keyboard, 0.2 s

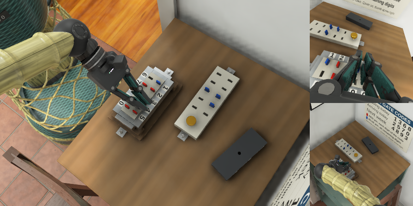R -125 771 303, 60 66 -45, -60 0 -80, 9. Camera 858, -11 93 36, 99 11 0

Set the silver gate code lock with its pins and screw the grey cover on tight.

> z5
